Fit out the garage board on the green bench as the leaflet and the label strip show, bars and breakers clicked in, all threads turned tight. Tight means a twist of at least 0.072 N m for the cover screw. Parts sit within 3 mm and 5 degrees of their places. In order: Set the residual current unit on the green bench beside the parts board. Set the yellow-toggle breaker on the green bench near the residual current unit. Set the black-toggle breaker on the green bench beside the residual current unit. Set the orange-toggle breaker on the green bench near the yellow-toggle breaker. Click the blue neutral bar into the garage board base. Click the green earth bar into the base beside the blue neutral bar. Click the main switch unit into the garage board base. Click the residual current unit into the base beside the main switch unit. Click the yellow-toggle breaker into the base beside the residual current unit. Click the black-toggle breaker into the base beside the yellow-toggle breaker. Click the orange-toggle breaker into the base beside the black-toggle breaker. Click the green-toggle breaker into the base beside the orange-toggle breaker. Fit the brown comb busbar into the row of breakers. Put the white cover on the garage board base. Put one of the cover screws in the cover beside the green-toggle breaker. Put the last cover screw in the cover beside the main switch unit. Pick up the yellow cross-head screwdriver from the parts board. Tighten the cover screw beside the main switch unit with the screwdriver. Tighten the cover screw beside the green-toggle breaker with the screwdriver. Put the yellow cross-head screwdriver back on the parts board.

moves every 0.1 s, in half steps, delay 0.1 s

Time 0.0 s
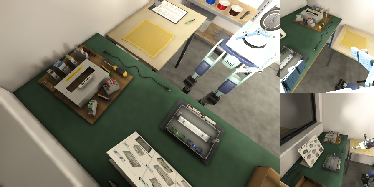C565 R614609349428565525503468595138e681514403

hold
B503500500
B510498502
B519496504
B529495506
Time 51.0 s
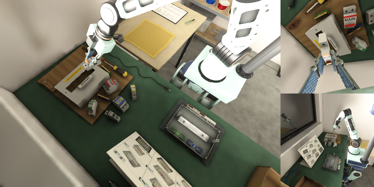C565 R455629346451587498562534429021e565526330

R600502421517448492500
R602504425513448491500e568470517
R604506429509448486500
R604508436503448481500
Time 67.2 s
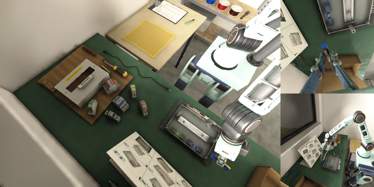C565 R592645247526588461566514574015e612526329

B469465500
B470466500
B471467500
B474470500
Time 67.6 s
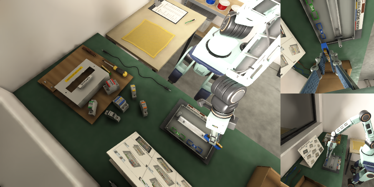C565 R588645267526588460566514574015e608526349

B478475500
B482480500
B487485500
B492491500
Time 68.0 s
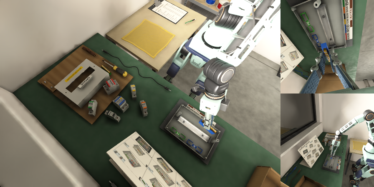C565 R586645283526588460566514574015e606526366

hold
hold
hold
hold
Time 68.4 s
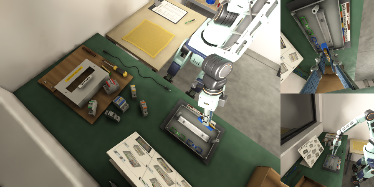C565 R586645284526588460566514574015e606526367

R498500499
R492500486500498496500
R484498469501498491500
R479500447501498487500
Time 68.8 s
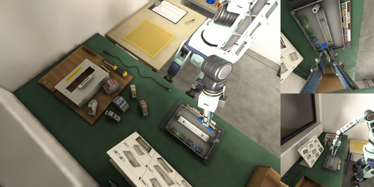C565 R585645283527588461565513575015e605527366

R480500431501496484500
R479500425501496484500
R481500429499498483500
R485498445499498487500
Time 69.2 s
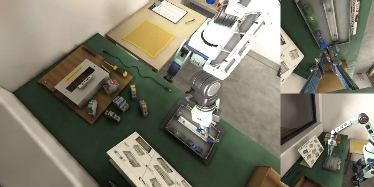C565 R581645270538585464564504577015e598537354

R489498462498500492500
R496498481498500496500
hold
hold
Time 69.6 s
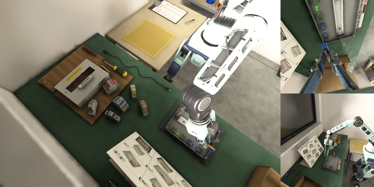C565 R578645261544582464563500577015e593544348

hold
R500522504
R499544509499500502500e498512489
R498562511e497518486
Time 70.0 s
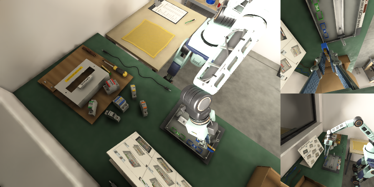C565 R578648262544582463563500577015e592545347

R498566511501500503500
R498570506
R500568504499500502500
R501560503
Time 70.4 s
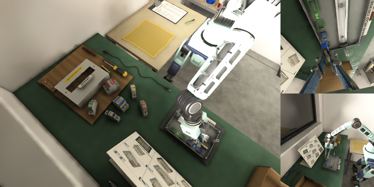C565 R578662263543582463563501577015e589551344

R499546502
R500526500
hold
hold
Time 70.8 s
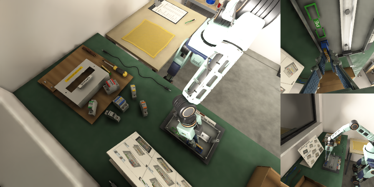C565 R578671263543582463563502577015e587554342

hold
R500510500
R499518502501502503500
R499518502
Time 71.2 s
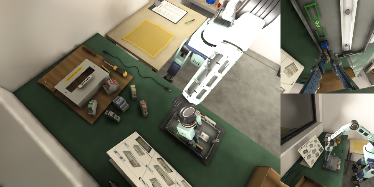C565 R578672264542583463564502577015e587555342

R500512500
R500510500
R500508500
R500504500
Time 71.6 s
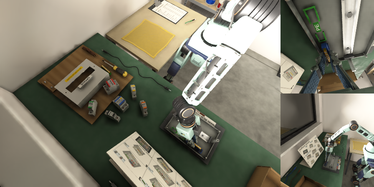C565 R578675264541583463564503577015e587556341

hold
hold
R501514498503500502500
R502524497506500506500
R505534496508500510500
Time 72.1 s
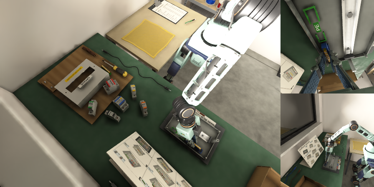C565 R578675263540584464564502577015e588557340

R505540496508500510500
R505542496
R504540498
R501530498501500498500
